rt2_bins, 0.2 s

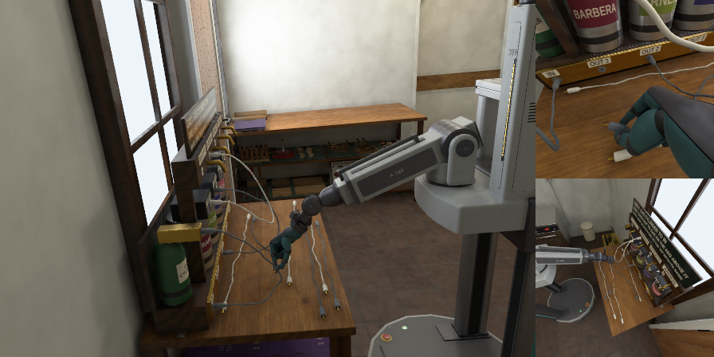R 634 78 63, 15 64 -76, 82 -51 -27, 0, tips 15 36 122, 16 61 122, 7 33 70, -8 28 64, -17 31 56. Base. Camera 621 1229 798, 2 -94 -34, -100 1 -8

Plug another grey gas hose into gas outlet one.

0 135 131 129 130 130 100 255 128 126 129 127 133 129 128 128 128 128 128 128 128 128 128 128 128 128
